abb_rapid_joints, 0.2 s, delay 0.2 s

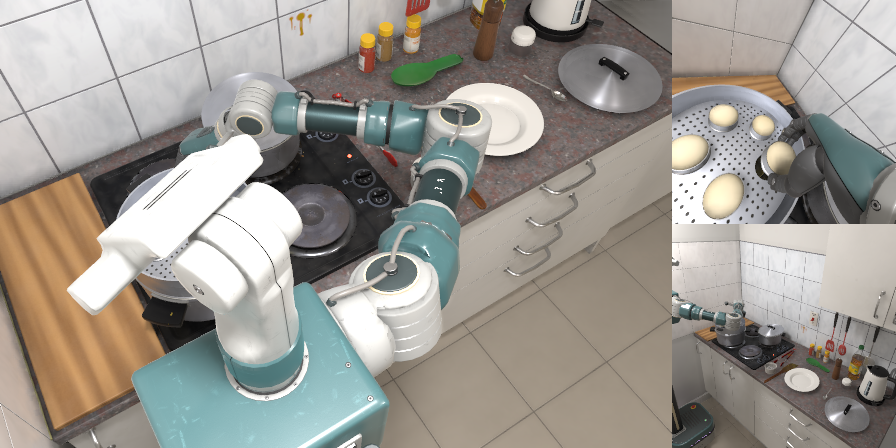R joints 72 53 -78 104 77 -52 18, 558 -103 200, -8 13 -99, 82 57 1, 48, tips 15 15 124, 24 77 125, 7 78 126, -10 42 56, -22 41 51. Torso joints 884. Base. Camera -178 56 1084, 49 -30 -82, -52 -85 -1
MoveAbsJ [72.4,53.4,-78.3,103.7,76.9,-51.7,17.8], vmax, fine, tool0;
g_MoveTo 47.7;
Set_thumb [14.9,14.6,124.3];
Set_index [24.1,76.9,125.2];
Set_middle [6.7,77.6,125.8];
Set_ring [-9.9,42.2,56.1];
Set_little [-21.7,41.2,50.9];
Set_torso [883.6];
Set_base [0.0,0.0,0.0];

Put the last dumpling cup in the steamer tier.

MoveAbsJ [70.4,52.4,-79.0,102.3,75.2,-50.2,17.6], vmax, fine, tool0;
g_MoveTo 33.0;
Set_thumb [15.8,27.4,122.5];
Set_index [22.7,70.6,124.6];
Set_middle [6.5,71.2,124.5];
Set_ring [-10.4,41.7,56.6];
Set_little [-21.0,40.4,51.5];
